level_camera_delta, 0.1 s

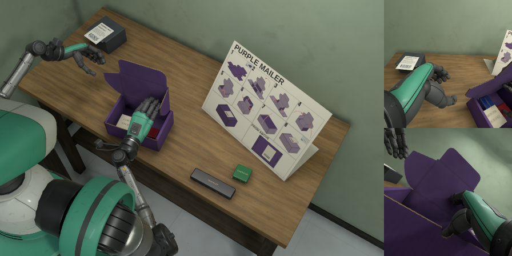R -163 1221 848, 31 60 74, 22 -80 56, 96, tips 15 -12 123, 21 106 124, 4 106 125, -13 106 122, -27 102 104. L -347 1146 1008, 64 72 -29, -41 0 -91, 49, tips 15 -15 124, 21 -78 125, 4 -79 126, -12 -79 122, -27 -81 110. Base. Camera 2103, 0 84 54, 100 0 0

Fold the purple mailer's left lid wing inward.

R501502500500500500500t500500500i500499500m500500500r500499500l499503498 L530504519498499493503t500501500i500499500m500500500r500499500l500499500 B500500500
